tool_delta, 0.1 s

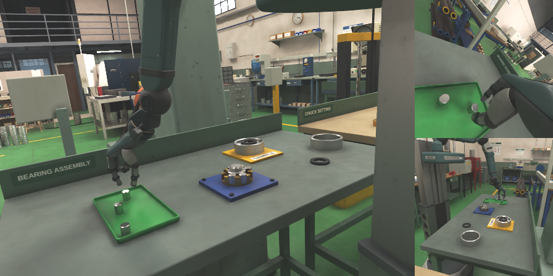R -239 262 697, 0 100 0, -93 0 36, 17, tips 15 24 124, 15 69 126, 7 43 74. Base. Camera 318, -2 23 97, 100 9 0

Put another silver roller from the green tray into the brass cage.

R501502506500500500499t499500500i500500500m500499500 B500500500
